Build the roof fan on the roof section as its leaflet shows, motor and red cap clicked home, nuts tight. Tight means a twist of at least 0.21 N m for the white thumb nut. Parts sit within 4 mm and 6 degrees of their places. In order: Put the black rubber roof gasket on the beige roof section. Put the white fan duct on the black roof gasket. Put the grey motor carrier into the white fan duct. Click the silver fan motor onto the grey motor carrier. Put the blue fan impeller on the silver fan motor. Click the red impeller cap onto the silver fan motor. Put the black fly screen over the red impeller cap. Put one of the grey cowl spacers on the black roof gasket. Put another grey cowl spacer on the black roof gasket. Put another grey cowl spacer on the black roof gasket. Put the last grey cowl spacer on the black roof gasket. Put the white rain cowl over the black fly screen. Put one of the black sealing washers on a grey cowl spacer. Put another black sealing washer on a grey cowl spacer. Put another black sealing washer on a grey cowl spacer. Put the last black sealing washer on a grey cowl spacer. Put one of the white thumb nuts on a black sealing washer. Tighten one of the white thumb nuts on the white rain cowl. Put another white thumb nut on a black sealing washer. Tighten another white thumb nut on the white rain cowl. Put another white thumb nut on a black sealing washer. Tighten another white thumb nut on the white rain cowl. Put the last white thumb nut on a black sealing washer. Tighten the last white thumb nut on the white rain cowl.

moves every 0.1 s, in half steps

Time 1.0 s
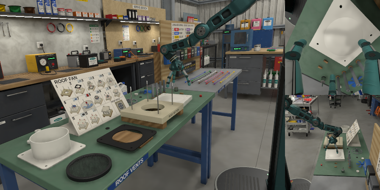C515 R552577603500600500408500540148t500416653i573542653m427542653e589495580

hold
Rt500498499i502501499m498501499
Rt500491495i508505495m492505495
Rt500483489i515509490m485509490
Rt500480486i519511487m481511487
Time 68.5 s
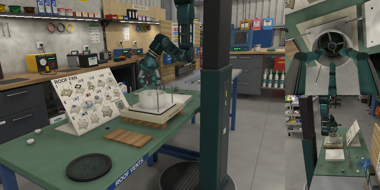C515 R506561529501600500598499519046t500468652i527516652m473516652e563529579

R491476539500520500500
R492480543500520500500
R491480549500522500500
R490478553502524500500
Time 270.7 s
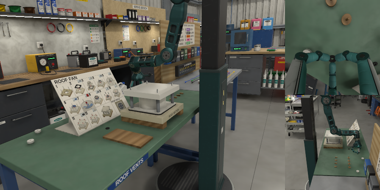C515 R484595629500600500472500404016t500483636i514508636m486508636e538527583

R478464443500472500500
R478464441500472500500
R480462441498472500500
R481462440498470500500
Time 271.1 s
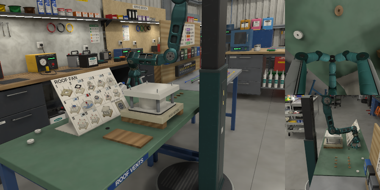C515 R480586616500600500494500400016t500483637i514508636m486508636e541528579

R483462438498470500500
R483462436500470500500
R484460434500468500500
R486458432498466500500
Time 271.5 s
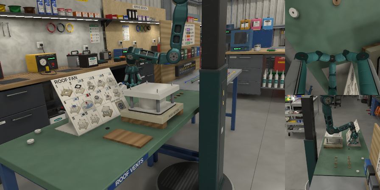C515 R476577601500600501518501402016t500483637i514508636m486508636e544528576

R486458430498466500500
R488462435498468500500
R490468443498472500500
R494474454498478500500
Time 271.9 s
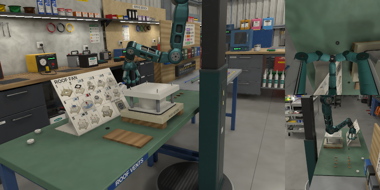C515 R474570589500600501538501407016t500484637i514508636m486508636e545528574

R495480460498480500500
R494482454500478500500
R494478442500472500500
R496476432498468500500
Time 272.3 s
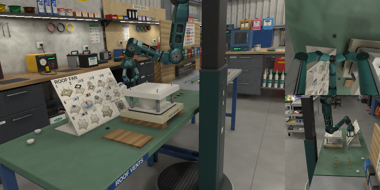C515 R473565578500600501554501416016t500484637i514508636m486508636e545528573

R497476430498466500500
R498478435498468500500
R500482443498472500500
R502486445500474500500
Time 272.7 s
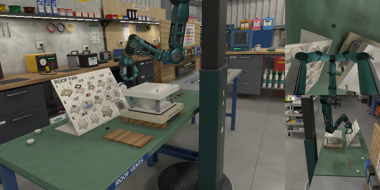C515 R473560562500600500574500433016t500484637i514508636m486508636e543528570

R503488442500472500500
R504488436498470500500
R505488430498468500500
R507490430498468500500t500505496m507497496
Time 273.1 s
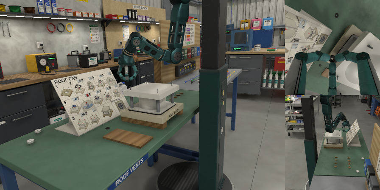C515 R473558548500600500588500452016t500484637i514508636m486508636e542528568

R509490430498468500500
R510490433500468500500
R512490435500470500500
R514490433498470500500
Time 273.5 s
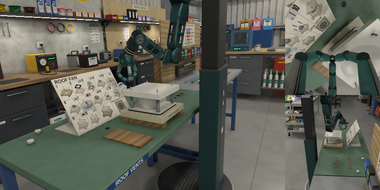C515 R476556533500600501597500474016t500483636i514508636m486508636e541527564

R515490430498468500500
R513496439498472500500
R512504455498478500500
R507516473498486500500
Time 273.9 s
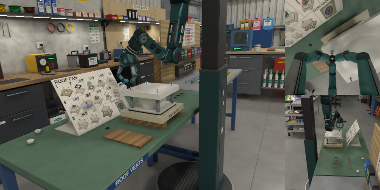C515 R479556521500600500600500494016t500483636i514508636m486508636e540526560

R503522486
R503516496
R502506500500500500500
hold
hold
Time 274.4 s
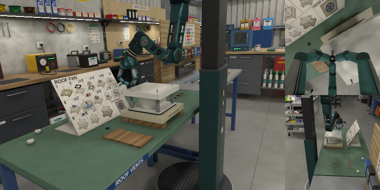C515 R479558520500600500600500495016t500483636i514508636m486508636e541527561

hold
R497502504
R497506508
R496508509
R499508506
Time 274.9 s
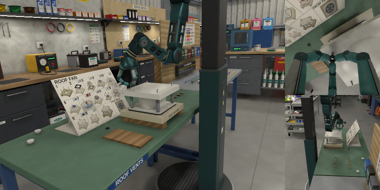C515 R478559521500600500600500495016t500483636i514508636m486508636e541527561

R500510502
R500512500
R500512500
R500510500
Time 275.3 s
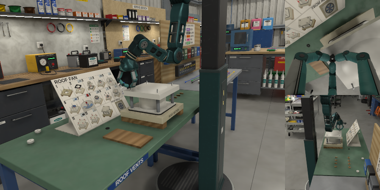C515 R478562521500600500600500495016t500483636i514508636m486508636e542527562

R500510500
R500510500
R500512502
R500512502
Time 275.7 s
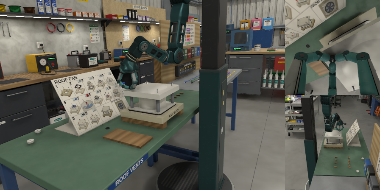C515 R478564521500600500600500495016t500483636i514508636m486508636e542527563

R500510500
R500508500
R500506500
R500500500
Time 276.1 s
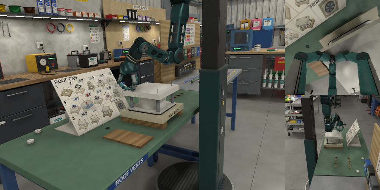C515 R478565521500600500600500495016t500483636i514508636m486508636e543527563

hold
hold
hold
hold
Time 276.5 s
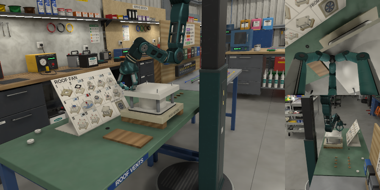C515 R478565521500600500600500495016t500483636i514508636m486508636e543527563

hold
Ri493497496m506497496
Rt500502498i497499498m503499498
Rt500499500i501500500m499500500
hold
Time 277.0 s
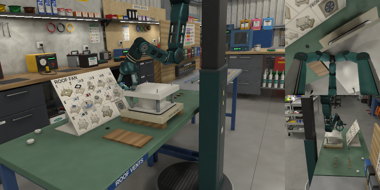C515 R478565521500600500600500495016t500483636i514508636m486508636e543527563

Rt500498500i502501500m498501500
Rt500497500i503502500m497502500
Rt500494500i505503500m495503500
hold
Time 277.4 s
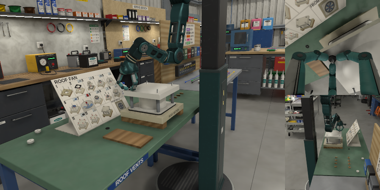C515 R478565521500600500600500495025t500479636i518510636m482510636e543527563

hold
Rm498501500
hold
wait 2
R500482500
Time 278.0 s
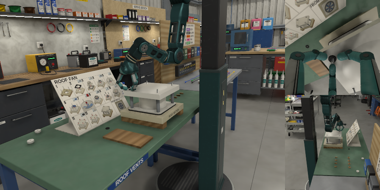C515 R478565521500600500600500495030t500476636i520511636m480512636e543527563

R500464502t500498500i502501500m498501500
R497468504497502504500
R495480505492506509500
R492490509489510516500
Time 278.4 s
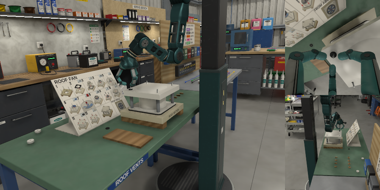C515 R477559522495600496600505491034t500475636i521512636m478513636e543527563

R492494513486512522500
R492496511484512521500
R492496511487512518500
R490498510489512516500
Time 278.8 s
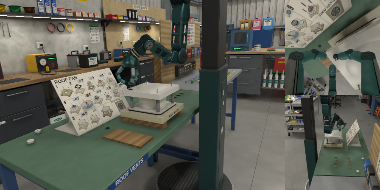C515 R475558524481597488597517482034t500475636i522512636m478513636e549529569

R488498510489512514500
R488498512489512514500
R487496514487514516500
R487496516487516514500
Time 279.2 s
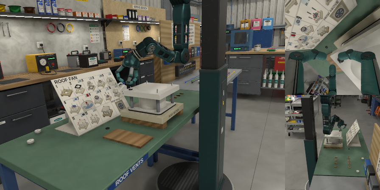C515 R472557527467592481591526469034t500475636i522512636m478513636e554529573

R487496516490516512500
R487496518490516512500
R487496518487516514500
R486496520487518514500
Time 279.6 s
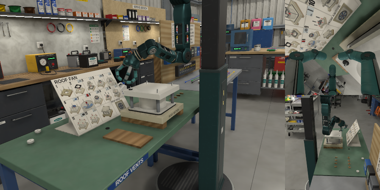C515 R469556530457588478585531458034t500475636i522512636m478513636e557529576

R486496520488518512500
R488496520488516510500
R488496520488516510500
R486496522488518510500
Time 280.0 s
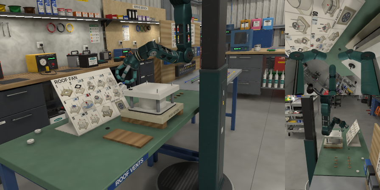C515 R465555535446581476575533442034t500475636i522512636m478513636e560529578

R487496524488520510500
R489496526488520510500
R489498528488520508500
R491500525489518504500
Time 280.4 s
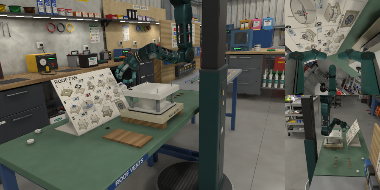C515 R462554541437575477563531429034t500475636i522512636m478513636e562528579

R494502523489516504500
R493506527489518504500
R492512531489522502500
R495514536488524500500
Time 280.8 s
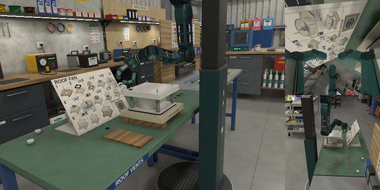C515 R461556547433571481551526418034t500475636i522512636m478513636e563528580

R497516540486526499500
R502518545487528496500
R504518545487530494500
R505516540487528492500
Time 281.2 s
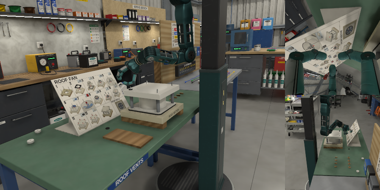C515 R461559556431572487535516408034t500475636i522512636m478513636e564528579

R508514536490524490500
R510512534492522488500
R511512530492522486500
R511510528492520486500
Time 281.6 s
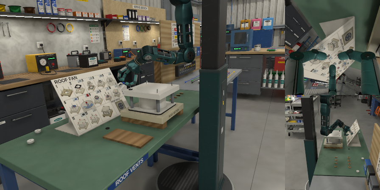C515 R464563565437577493517506402034t500475636i522512636m478513636e563528578

R511510526492520486500
R512508525494518487500
R512508525496516487500
R514510523495518485500
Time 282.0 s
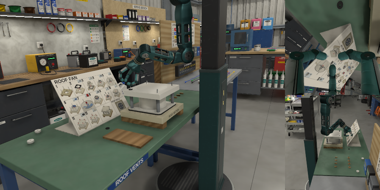C515 R467565570444583498504500400034t500475636i522512636m478513636e561529576

R514510523493520482500
R512508521495516483500
R512508521497516483500
R515508519495516483500
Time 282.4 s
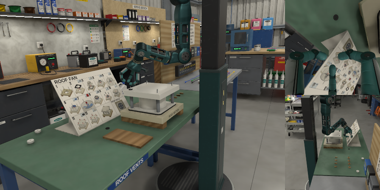C515 R470567575455589501490496401034t500475636i522512636m478513636e557529575

R515508517495516483500
R513506517497516483500
R513506517497514481500
R512508514495514481500
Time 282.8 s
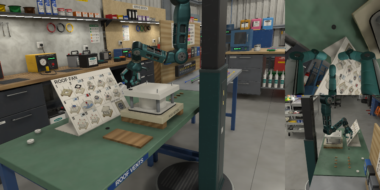C515 R473569579467595502479495402034t500475636i522512636m478513636e552529574

R512512512495514481500
R512524512497512481500
R510538512497510483500
R508562512497510481500
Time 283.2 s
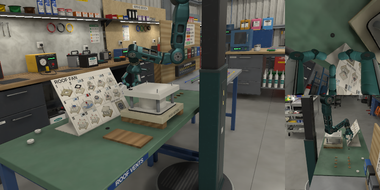C515 R476576581481598501469495405034t500475636i522512636m478513636e547529573

R510582512498510477500
R510590512498512475500
R508584510496512477500
R507564505497508485500
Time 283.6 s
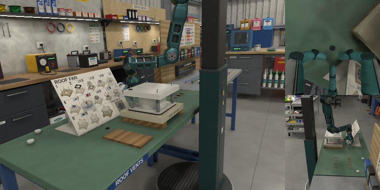C515 R479595584499600500461499408034t500475636i522512636m478513636e539527573

R506542503499502494500
R504522501500500498500
hold
hold
